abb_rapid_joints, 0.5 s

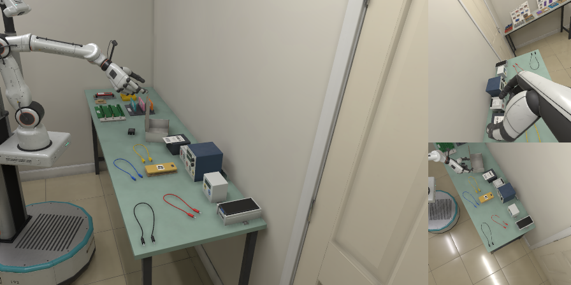R joints -13 -19 118 -46 39 122, 635 77 407, 74 47 -47, 36 -88 -31, 48, tips 21 17 177, 21 110 174, 9 62 106, -14 57 93, -30 55 85. Torso joints 459. Base. Camera 975 -1646 962, 3 90 -44, 100 1 9
MoveAbsJ [-12.7,-19.3,117.5,-46.0,38.9,122.2], vmax, fine, tool0;
g_MoveTo 48.3;
Set_thumb [21.1,16.6,176.5];
Set_index [21.5,110.4,174.4];
Set_middle [8.6,62.0,105.7];
Set_ring [-14.2,56.6,93.5];
Set_little [-29.9,55.0,84.9];
Set_torso [459.3];
Set_base [0.0,0.0,0.0];

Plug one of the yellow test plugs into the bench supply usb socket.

MoveAbsJ [-14.5,-6.8,108.8,-49.8,57.6,130.0], vmax, fine, tool0;
g_MoveTo 26.0;
Set_thumb [22.7,30.7,158.0];
Set_index [24.6,91.2,156.6];
Set_middle [8.6,62.3,105.3];
Set_ring [-14.3,56.7,93.5];
Set_little [-29.4,55.0,84.7];
Set_base [0.1,-0.1,0.0];
